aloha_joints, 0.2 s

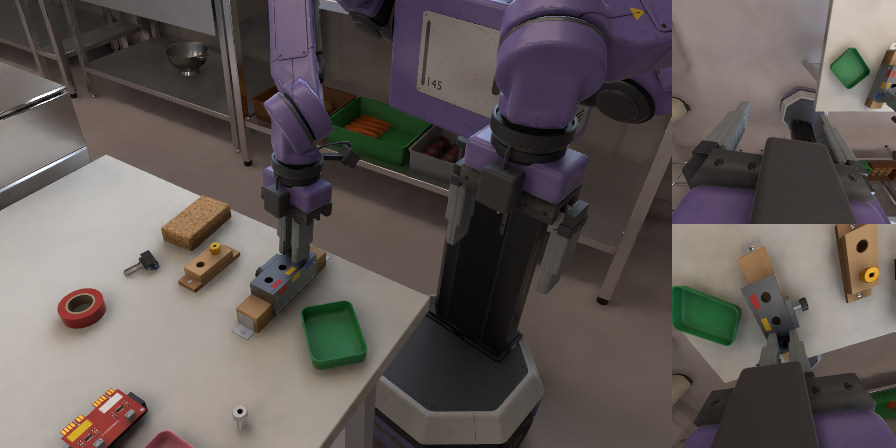R joints 132 -2 38 88 -22 -60 68, 522 -9 67, 10 0 -99, 0 -100 0, 17. L joints 152 42 35 92 -17 -103 59, 507 297 238, 0 0 -100, 0 -100 0, 94. Torso joints 711. Camera 926 475 608, -56 -55 -62, -70 71 0
[2.645, 0.741, 0.613, 1.614, -0.302, -1.804, 1.038, 1.00, 2.309, -0.032, 0.671, 1.536, -0.383, -1.050, 1.195, 0.18, 0.711]

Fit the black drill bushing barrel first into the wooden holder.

[2.645, 0.740, 0.613, 1.614, -0.302, -1.804, 1.039, 1.00, 2.310, -0.033, 0.669, 1.536, -0.382, -1.050, 1.198, 0.00, 0.711]
